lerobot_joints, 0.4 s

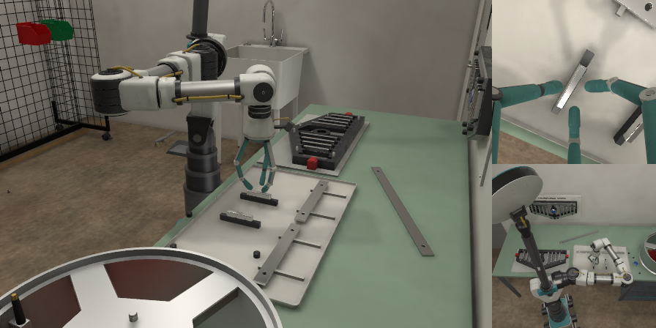R joints 94 115 -85 124 -88 92 -63, 263 -479 59, 0 0 -100, -31 -95 0, 32, tips 0 -22 199, 19 11 199, -19 12 199. Torso joints 265. Base. Camera 349 -1563 611, -10 91 -41, 99 11 0
{"j1.pos": 94.2, "j2.pos": 115.4, "j3.pos": -85.1, "j4.pos": 124.5, "j5.pos": -87.9, "j6.pos": 91.9, "j7.pos": -62.9, "grip.pos": 18, "thumb_x.pos": 0.0, "thumb_y.pos": -22.5, "thumb_z.pos": 199.1, "index_x.pos": 19.3, "index_y.pos": 11.0, "index_z.pos": 199.4, "middle_x.pos": -18.9, "middle_y.pos": 11.5, "middle_z.pos": 199.1, "t1.pos": 265.1, "forward.pos": 0.0, "left.pos": 0.0, "turn_left.pos": 0.0}

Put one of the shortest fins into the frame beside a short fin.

{"j1.pos": 93.0, "j2.pos": 115.6, "j3.pos": -88.6, "j4.pos": 124.6, "j5.pos": -90.0, "j6.pos": 87.9, "j7.pos": -63.0, "grip.pos": 17, "thumb_x.pos": 0.0, "thumb_y.pos": -20.5, "thumb_z.pos": 199.1, "index_x.pos": 17.3, "index_y.pos": 10.0, "index_z.pos": 199.4, "middle_x.pos": -17.9, "middle_y.pos": 10.5, "middle_z.pos": 199.1, "t1.pos": 264.7, "forward.pos": 0.0, "left.pos": 0.1, "turn_left.pos": 0.0}
